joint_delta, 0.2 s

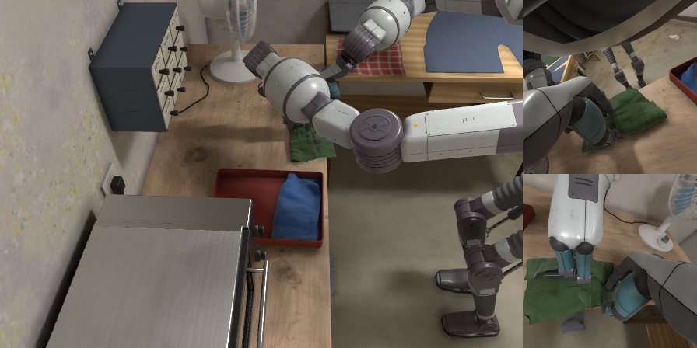R joints 78 58 -63 123 43 -82 88, 647 -208 863, -8 24 -97, 91 -38 -17, 30, tips 21 33 153, 30 83 154, 6 83 154. L joints 102 3 -79 57 103 -108 -115, 720 -121 880, 3 1 -100, 99 12 3, 35, tips 21 -30 153, 30 -85 155, 6 -85 155. Torso joints 436. Base. Camera 700 984 1855, 9 -67 -74, -100 -9 -4

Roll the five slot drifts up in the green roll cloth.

R500506502500506507489501t500500500m500500500 L492530521537509529582497t501497500i500503499m500502500 B500500500
